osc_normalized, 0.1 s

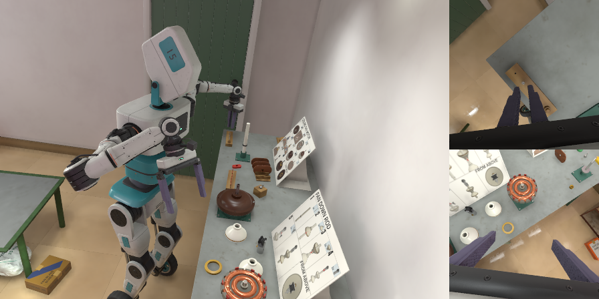R 424 -348 320, 39 -12 -91, -34 -94 -3, 128. L 101 761 89, 0 0 -100, 99 -15 0, 18. Base. Camera 857 -1131 1024, -33 81 -48, 89 43 11

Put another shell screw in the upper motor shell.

[0.000, 0.000, 0.000, 0.000, 0.000, 0.000, -1.00, 0.000, 0.003, -0.044, 0.000, 0.000, 0.000, 0.72, 0.000, 0.000, 0.000]
